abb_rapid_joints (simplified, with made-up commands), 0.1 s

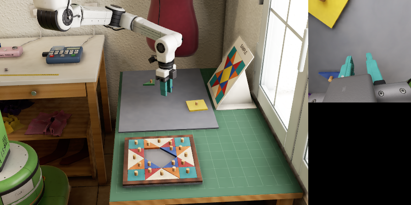R joints -61 75 102 99 -73 -81 -4, 759 61 808, 0 0 -100, -60 -80 0, 30. Torso joints 400. Base. Camera 653 -1467 1652, 3 86 -51, 100 -5 -3
MoveAbsJ [-61.3,74.7,102.1,99.1,-72.8,-80.8,-4.0], v10, fine, tool0;
g_MoveTo 29.7;
Set_torso [400.1];
Set_base [0.0,0.0,0.0];

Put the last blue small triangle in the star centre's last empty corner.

MoveAbsJ [-66.5,75.5,102.3,96.0,-74.0,-80.1,3.6], v400, fine, tool0;
